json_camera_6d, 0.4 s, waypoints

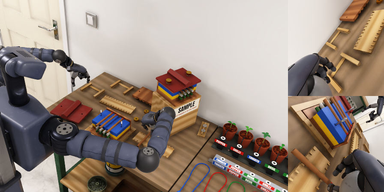R 29 175 1591, 9 61 79, -85 -37 38, 9, tips 15 30 124, 15 64 125, 6 44 74, -10 40 66, -21 39 60. L -369 -77 1806, -6 79 61, -86 26 -44, 48, tips 15 -4 124, 15 -89 125, 7 -44 74, -10 -40 66, -21 -39 60. Base. Camera 1153, 7 -79 -61
{"right": {"position": [0.029, 0.175, 1.591], "rotation": [-0.527, 0.699, -0.483, -0.846, -0.372, 0.383], "gripper": 0.009, "thumb": [0.015, 0.030, 0.124], "index": [0.015, 0.064, 0.125], "middle": [0.006, 0.044, 0.074], "ring": [-0.010, 0.040, 0.066], "little": [-0.021, 0.039, 0.060]}, "left": {"position": [-0.369, -0.077, 1.806], "rotation": [0.505, 0.550, -0.665, -0.861, 0.263, -0.436], "gripper": 0.048, "thumb": [0.015, -0.004, 0.124], "index": [0.015, -0.089, 0.125], "middle": [0.007, -0.044, 0.074], "ring": [-0.010, -0.040, 0.066], "little": [-0.021, -0.039, 0.060]}, "base": [0.000, 0.000, 0.000]}

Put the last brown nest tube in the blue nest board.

{"right": {"position": [0.026, 0.190, 1.608], "rotation": [-0.534, 0.726, -0.434, -0.837, -0.378, 0.396], "gripper": 0.009, "thumb": [0.015, 0.030, 0.124], "index": [0.015, 0.064, 0.125], "middle": [0.006, 0.044, 0.074], "ring": [-0.010, 0.040, 0.066], "little": [-0.021, 0.039, 0.060]}, "left": {"position": [-0.369, -0.077, 1.806], "rotation": [0.505, 0.550, -0.665, -0.861, 0.263, -0.436], "gripper": 0.047, "thumb": [0.015, -0.004, 0.124], "index": [0.015, -0.089, 0.125], "middle": [0.007, -0.044, 0.075], "ring": [-0.010, -0.040, 0.066], "little": [-0.021, -0.039, 0.060]}, "base": [0.000, 0.000, 0.000]}
